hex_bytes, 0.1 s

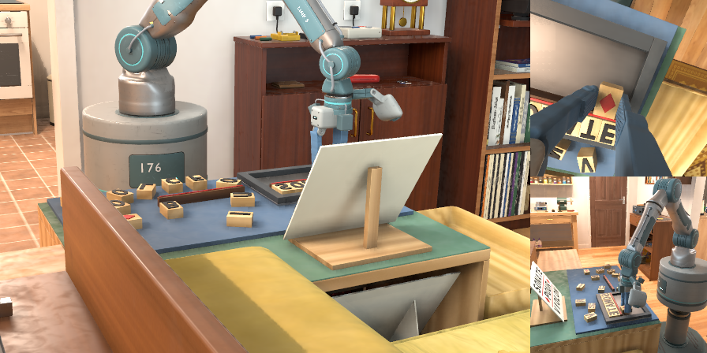R 174 466 1712, -1 100 0, 89 1 45, 33. Base. Camera 515, 1 28 96, 100 -2 0

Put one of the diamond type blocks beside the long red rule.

7F7802823800800800B99800800800
